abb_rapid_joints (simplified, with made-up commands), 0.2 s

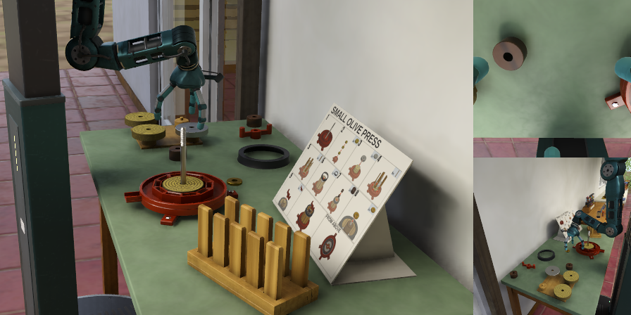R joints 31 -15 121 41 -99 114, 285 -37 158, -8 7 -99, -69 -73 0, 128, tips 0 -73 153, 62 36 152, -63 36 153. Torso joints 834. Base. Camera -460 -1731 723, 45 82 -35, 88 -47 3
MoveAbsJ [30.8,-15.4,121.0,40.6,-98.6,113.9], v10, fine, tool0;
g_MoveTo 127.9;
Set_thumb [0.0,-72.5,152.6];
Set_index [62.2,35.9,152.4];
Set_middle [-62.7,36.2,152.6];
Set_torso [834.3];
Set_base [0.0,0.0,0.0];

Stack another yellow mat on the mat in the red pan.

MoveAbsJ [18.1,-15.8,118.5,41.0,-92.9,116.2], v300, fine, tool0;
g_MoveTo 128.6;
Set_thumb [0.0,-72.6,152.6];
Set_index [62.5,36.1,152.3];
Set_middle [-62.4,36.5,152.6];
